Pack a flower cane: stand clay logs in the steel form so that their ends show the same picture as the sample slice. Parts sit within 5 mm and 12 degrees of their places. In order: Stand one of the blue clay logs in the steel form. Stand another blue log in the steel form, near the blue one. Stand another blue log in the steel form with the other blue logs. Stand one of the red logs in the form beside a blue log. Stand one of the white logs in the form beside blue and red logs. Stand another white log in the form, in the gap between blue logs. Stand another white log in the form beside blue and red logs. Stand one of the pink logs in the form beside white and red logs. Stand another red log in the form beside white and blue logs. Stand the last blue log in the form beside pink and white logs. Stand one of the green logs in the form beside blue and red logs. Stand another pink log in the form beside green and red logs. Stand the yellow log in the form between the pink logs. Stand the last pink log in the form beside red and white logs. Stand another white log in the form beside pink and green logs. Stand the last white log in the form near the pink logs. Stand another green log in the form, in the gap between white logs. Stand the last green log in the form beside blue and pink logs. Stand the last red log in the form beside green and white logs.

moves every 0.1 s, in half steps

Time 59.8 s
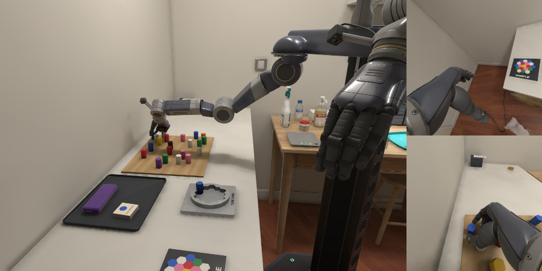C520 R435617588453585523545500589015t515526625i515568625m507543574r490540566l479539559e523572533 L553540344500600500579500561096t515512623i521394624m504394625r487393622l472396602e637535349

Rt500506500i500495500
Rt500506500i500495500
Rt500505500i500495500
Rt500501500i500499500
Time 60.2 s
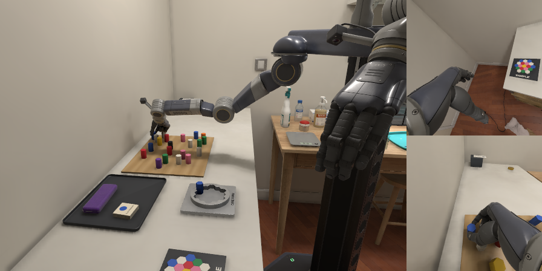C520 R435617588453585523545500589009t515531625i515565626m507543574r490540566l479539559e523572533 L553540344500600500579500561096t515512623i521394624m504394625r487393622l472396602e637535349

Rt501505498i501495498
Rt501510497i501491497m500500497r500500497l500500498
Rt501513496i502488497
Rm500500497r500500497l501500497
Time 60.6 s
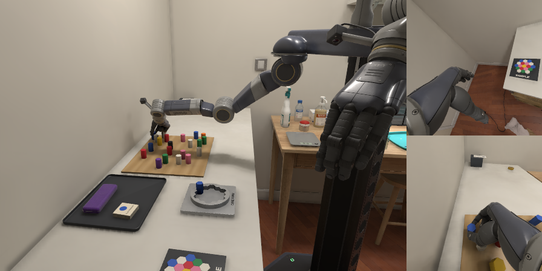C520 R435617588453585523545500589008t515532624i515564625m507543571r490540563l479539557e523572533 L553540344500600500579500561096t515512623i521394624m504394625r487393622l472396602e637535349

R503488499i502489497m500500497r500500497
R503468499m500500497r500500497l501501498e499492509
R503448499m500500497r500500497l500500498e501492513
R503430499500496500500
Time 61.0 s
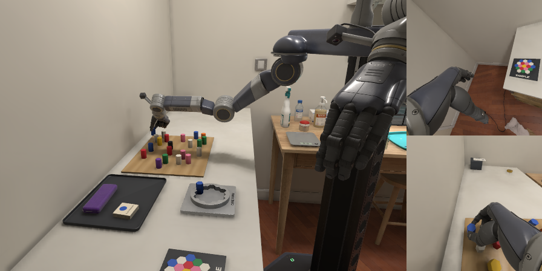C520 R435609588453585523544500590007t515532624i516564625m507544568r490540560l479540555e524571535 L553541344500600500579500561096t515512623i521394624m504394625r487393622l472396602e637535349

R513434480500490500500m500500497r500500497l500500498
R533450450500486500500
R547474425500480500500
R552490414500476500500m500501498r499501498l500501498
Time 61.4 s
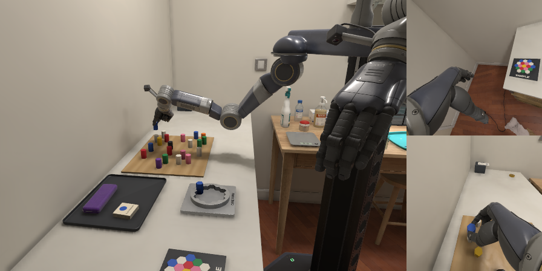C520 R442600576450585517533500595007t515532624i516564625m507544565r491540558l479540553e531580534 L553540344500600500579500561096t515512623i521394624m504394625r487393622l472396602e637535349

R554498411500476500500
R552500410500476500500
R552502410500474500500m500501499r500502499l500501499e559544476
R552502410500472500500
